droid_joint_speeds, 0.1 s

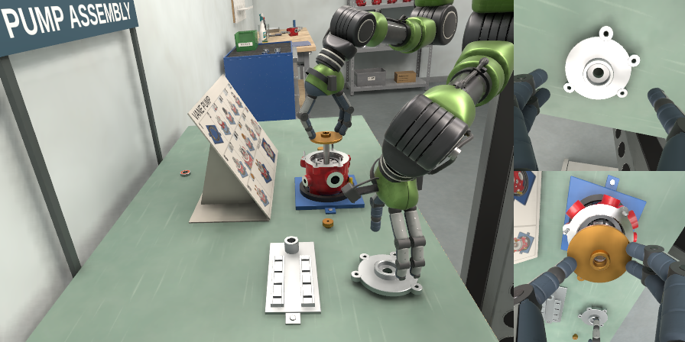R joints -50 -9 111 -15 -65 -155, 348 62 1019, -1 1 -100, -89 -46 0, 55, tips 0 -34 145, 12 38 147, -12 38 147. L joints 59 -17 102 31 -111 52, 236 375 922, 0 -1 -100, 29 -96 1, 112, tips 0 65 145, 12 -64 146, -12 -64 147. Torso joints 842. Base. Camera 328 933 1319, 20 -89 -41, -98 -18 -9

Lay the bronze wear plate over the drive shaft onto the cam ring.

[0.01, -0.01, 0.00, 0.01, 0.02, -0.01, 0.68, 0.000, 0.000, 0.000, 0.000, 0.000, 0.000, 0.000, 0.000, 0.000, 0.00, 0.00, 0.00, 0.00, 0.00, 0.00, 0.11, 0.000, 0.000, 0.000, 0.000, 0.000, 0.000, 0.000, 0.000, 0.000, 0.000, 0.000, 0.000, 0.00]
